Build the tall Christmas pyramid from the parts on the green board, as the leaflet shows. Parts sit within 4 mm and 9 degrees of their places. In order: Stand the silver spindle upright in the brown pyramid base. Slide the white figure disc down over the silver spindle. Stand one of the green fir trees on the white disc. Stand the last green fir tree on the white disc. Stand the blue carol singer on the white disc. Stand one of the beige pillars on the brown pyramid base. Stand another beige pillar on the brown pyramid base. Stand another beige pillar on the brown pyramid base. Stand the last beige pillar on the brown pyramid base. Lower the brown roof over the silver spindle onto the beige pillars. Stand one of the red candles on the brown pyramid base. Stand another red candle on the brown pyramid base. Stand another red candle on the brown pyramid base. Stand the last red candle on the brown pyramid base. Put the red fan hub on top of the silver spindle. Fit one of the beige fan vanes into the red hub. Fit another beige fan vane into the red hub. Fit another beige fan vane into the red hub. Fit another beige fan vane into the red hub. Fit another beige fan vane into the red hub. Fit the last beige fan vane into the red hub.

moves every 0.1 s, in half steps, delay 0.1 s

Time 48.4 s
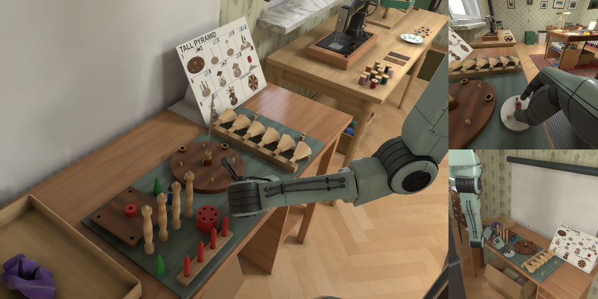C539 R537692440476582552590498544014t520533649i521579650m508552590r486548580e607625401

R497510505t500504500i500497500r501500500
R498504501t500504500i500497500r500500501
Ri500496500
R501502502t499504500i500496500m500500501
Rt499504500i500496500
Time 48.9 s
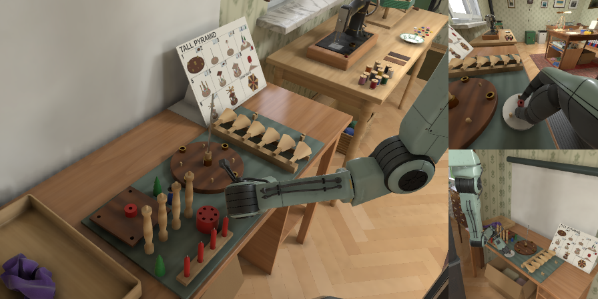C539 R536695441476582552590499544006t520538649i521575650m508552589r487548580e605625401

Rt500499500i501495500
R500500500t501503499i501497499m500500499r500500499
Rt501508497i501492497m500500497r500500497
Rt501515496i501489496m500499496r500500496
Rt501514496m500500496
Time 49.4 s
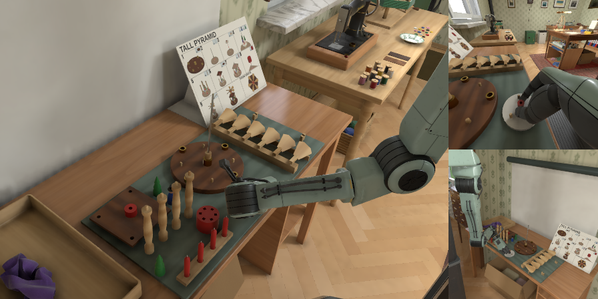C539 R536695442476582551590499544004t520540648i521572650m508552588r486548578e605625401

Ri502488496m500500496r500500496
Rm500500496
Rm500500496r500500497
Rt502513496m500500496r500501497
R500496500
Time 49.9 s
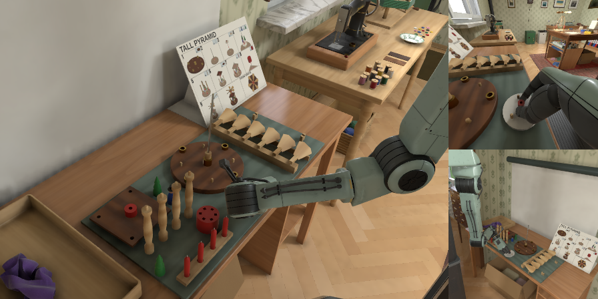C539 R536695442476582551590499544003t519541648i521572650m508552582r486548573e605625401

R500484500m500500496r500501497
R500468503500498500500
R496448514500492500500m500501497r500501497
R493430525500488500500
R489420536501484502500
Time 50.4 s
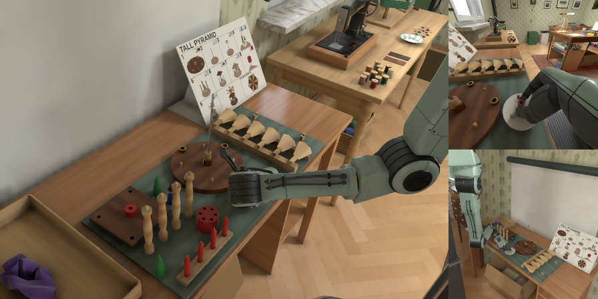C539 R535686443474583550588499547003t519541648i521572650m508553577r486550569e608625402

R484414543503480500500t503513496m500501499r500502499
R484412546503478500500
R484412546503478500500
R485412547503478500500
R485414547501478502500
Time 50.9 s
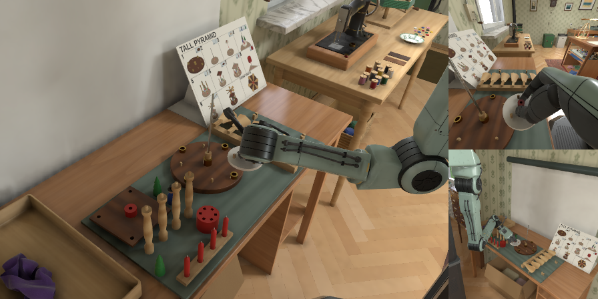C539 R531662455465583544577499563003t520541648i521572650m508554576r486552568e615626403

R484412546501480502500
R482412547503480500500
R482412547503478500500
R484414546503478500500
R487420543503480500500
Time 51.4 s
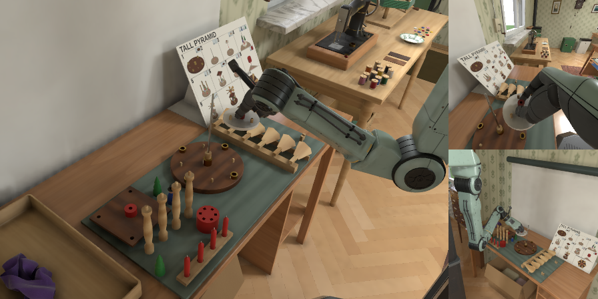C539 R526638467456583536563499578003t520541648i521572650m508554576r486552568e614626404

R487428537501484502500
R491448526501488502500
R494466518501492502500
R497484508502496499500
hold
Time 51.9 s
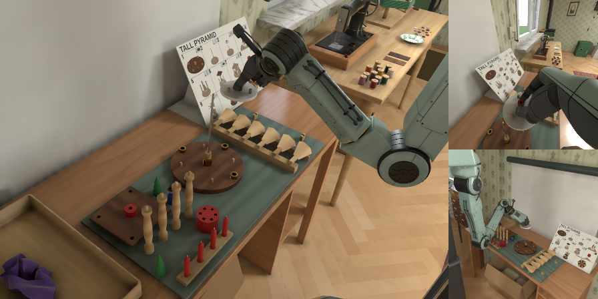C539 R524623475452582531552499585003t520541648i521572650m508554576r486552568e608625407

hold
hold
hold
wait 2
R488502505498502501500
R474504507498504501500
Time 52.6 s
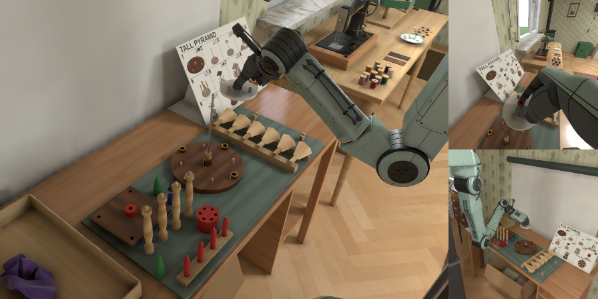C539 R523623475452582531552498585003t520541648i521572650m508554576r486552568e607625407

R457504511497506500500
R444506514496508501500
R439510516496508501500
R448512513497506503500
R470514508498504501500
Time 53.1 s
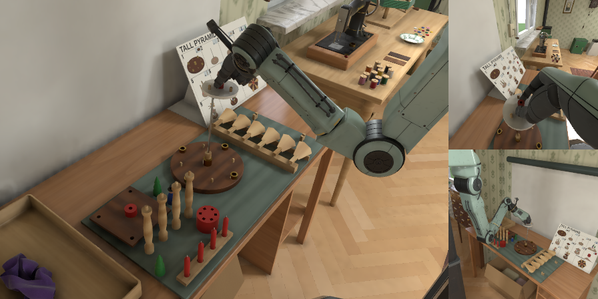C539 R510626479454583531558502582003t520541648i521572650m508554576r486552568e595622411

R489518502
R497512500
hold
hold
hold
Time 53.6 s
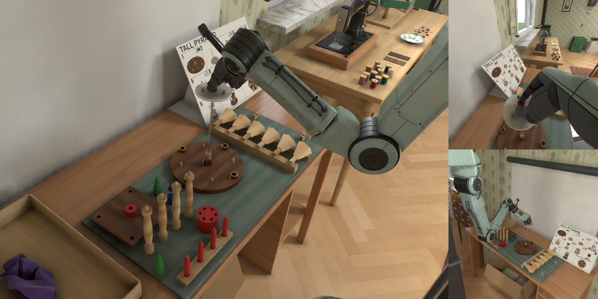C539 R507628479454583532559502581003t520541648i521572650m508554576r486552568e592621411

hold
R501500502
R501502502
R501504502
R501504502
R500504500
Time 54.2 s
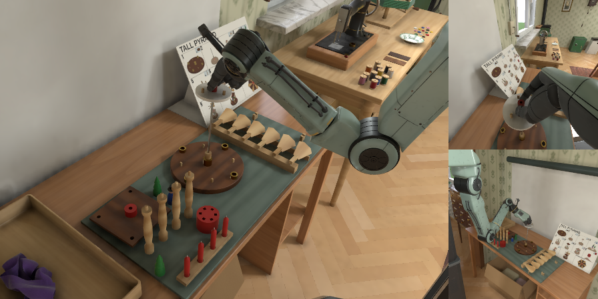C539 R507629479454583532559502581003t520541648i521572650m508554576r486552568e592622411

R500504500
R500506500
R500506500
R500506500
R500508500
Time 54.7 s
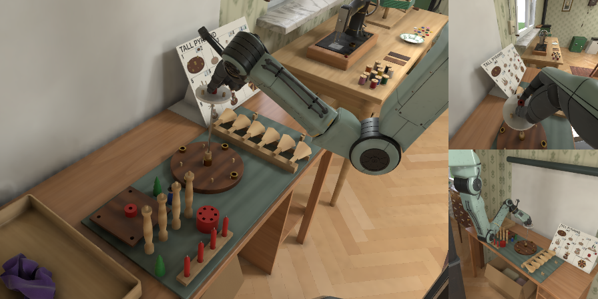C539 R507630480454583532559502581003t520541648i521572650m508554576r486552568e593622411

R500508500
R502506499
R502504499
hold
R500502500
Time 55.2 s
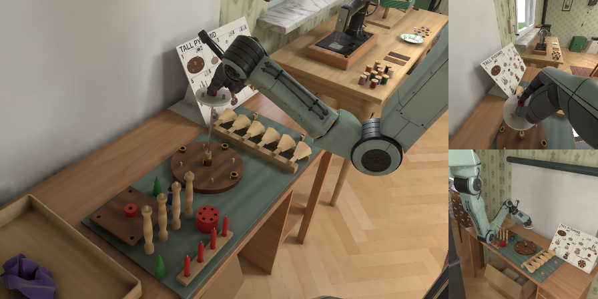C539 R507632479454583532559502581003t520541648i521572650m508554576r486552568e593622411

hold
R500500500
R499508496502500499500
R496524490504500499500
R494544487504500499500
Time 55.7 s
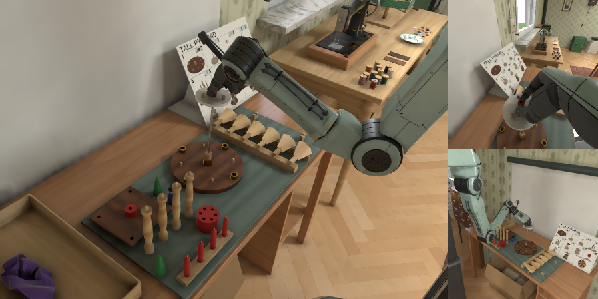C539 R507633479454583532559502581003t520541648i521572650m508554576r486552568e594622411

R493562485506500498500
R495574488
R499584496
R500586500
R501586502
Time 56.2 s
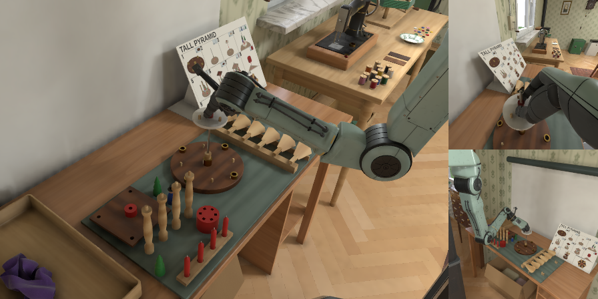C539 R506651476455582535559498581003t520541648i521572650m508554576r486552568e598623408

R502586499
R502586499
R502574499
R502552499
R500534500
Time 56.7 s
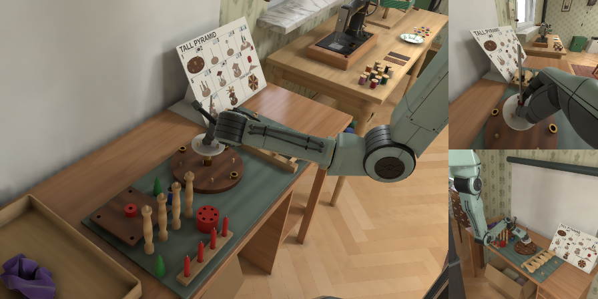C539 R506674477455582535559498581003t520541648i521572650m508554576r486552568e599624408

R500522500
R500512500
hold
hold
hold
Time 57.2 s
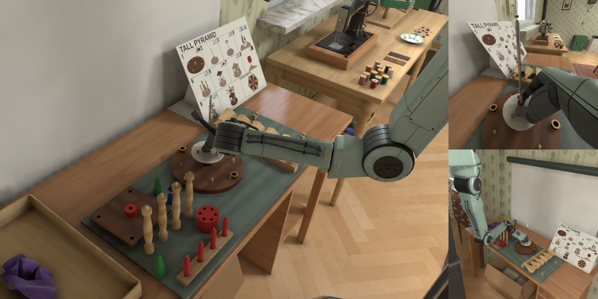C539 R506680477455582535559498581003t520541648i521572650m508554576r486552568e599623408

hold
hold
R500502500t502506498i501494498
Rt499500500i500499500
R500502500t500499500i500501500
hold
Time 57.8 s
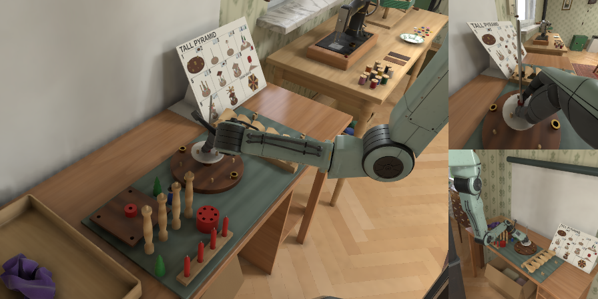C539 R506680476455582535559498581005t520540648i521573650m508554576r486552568e599623408

Rt500499500i500501500
Ri500501500
Rt500495500i499505500m500500501r500500501
Rt500494500i499506500m500501504r500498505
Ri499504500m500498508r500499506
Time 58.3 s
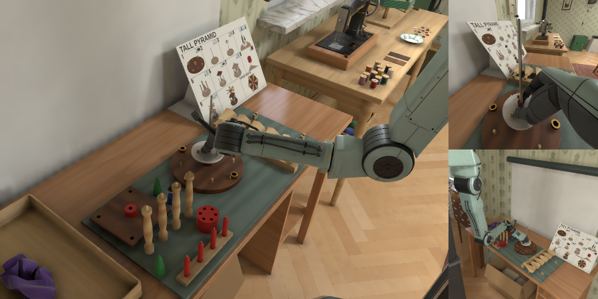C539 R506680476455582535559498581010t520536648i521577650m508554576r486552568e599623408

Rm500498510r500499506
R502498499r500499506
R507488496m499501504r500498505
R513478491m499500503r500498504
R519464486
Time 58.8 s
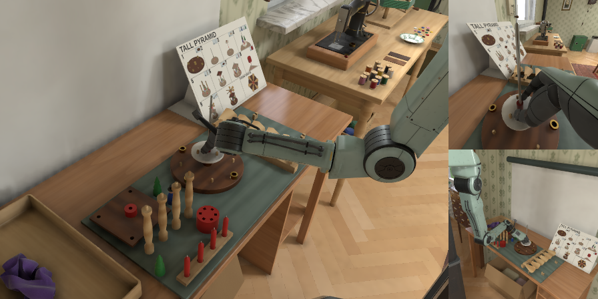C539 R507678476455582535559498581015t520533648i520580650m508553587r486549578e599624408

R522456483m500500502
R515462487t500499500r500500501
R506472495
R502486499
hold
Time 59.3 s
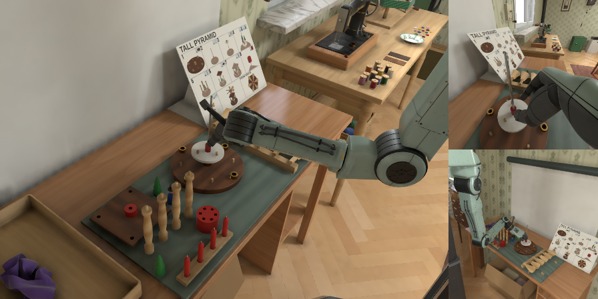C539 R511669473455582535559498581015t520532648i520580650m508553589r486548580e605625406

hold
hold
R500498500e498506501
Re498516501
Re498524501
Re497528500
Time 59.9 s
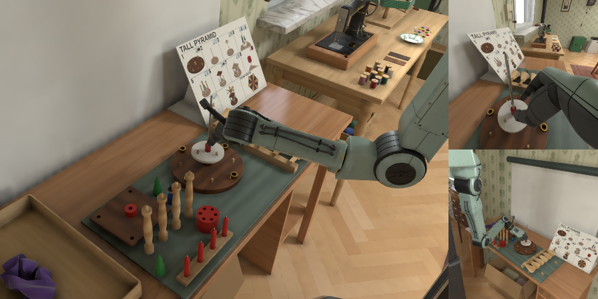C539 R511669473455582535559498581015t520532648i520580650m508553589r486548580e605626406

Re497532500
Re496536501
Re496538501
Re493538501
Re493538501
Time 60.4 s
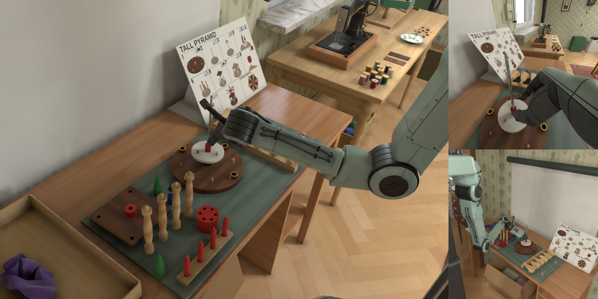C539 R511669473455582535559498581015t520532648i520580650m508553589r486548580e604635406

Re491536502
Re491532502
Re493526501
Re496520501
R500502500
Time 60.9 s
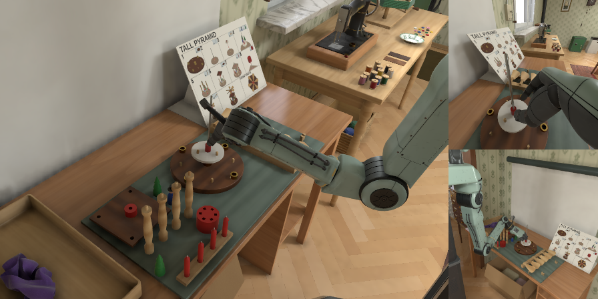C539 R511669473455582535559498581015t520532648i520580650m508553589r486548580e603645407

hold
hold
R495498485499492496500
R489492469499484490500t500504499i500495499m500500499r500500498
R481488453499478487500t500501500i500499500m500500501r501500500
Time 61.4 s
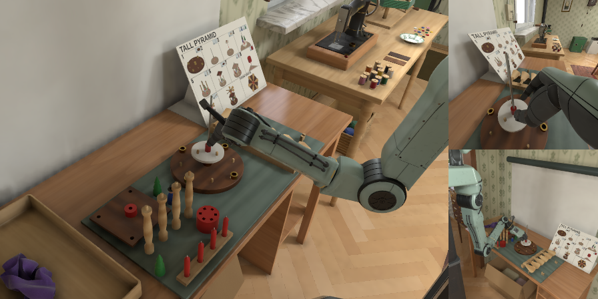C539 R510668472455583533557498582015t520532648i520580650m508553589r486548580e602646407

R468488445498472486500t500502500i500498500m500500501r501500500
R456494443496468483500t500499501i500502501m500500501r500500501
R446498447496468483500
R438502453496468483500
R436504460497468484500
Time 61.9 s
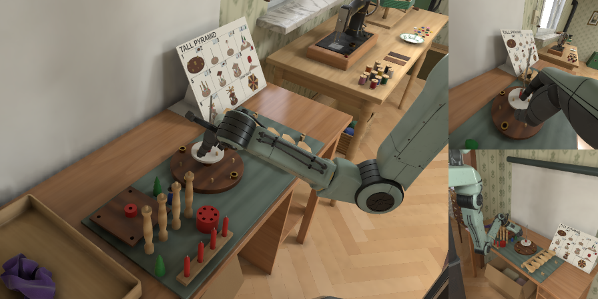C539 R501667457461590521533493594014t520533649i521579650m508552590r487548580e598645405

R440508470497468484500
R443512478496468483500
R444516485496468483500
R445518489497468484500
R445520492495468485500
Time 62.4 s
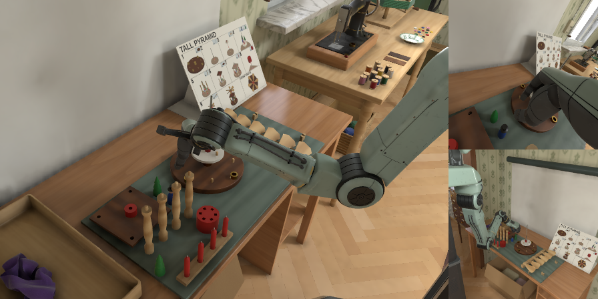C539 R485670448473596508502493600014t520533649i521579651m508552590r487548580e586641406

R448520492497470487500
R465524496498482491500
R483528499499492496500
R494518500
hold
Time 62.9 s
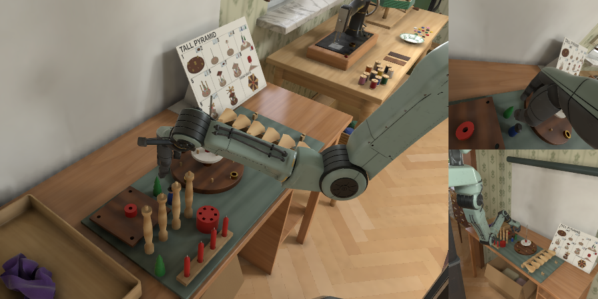C539 R474676446483599501480496598014t520533649i521579651m508552590r487548580e578638407

hold
hold
hold
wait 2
R494514502
R490530504
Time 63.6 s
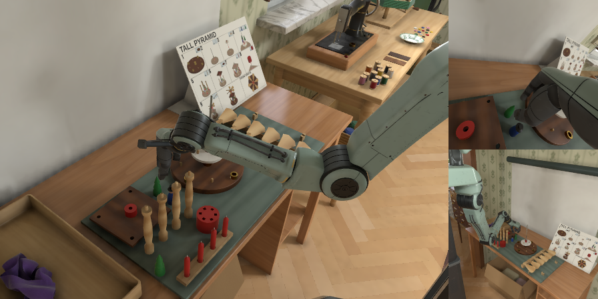C539 R474677446482598501480496598014t520533649i521579651m508552590r487548580e578638407

R489544502
R490548501t500502500i500498500
R493542501
R496532501500500503500t500502500i500497500
R497518500t499505500i500494500
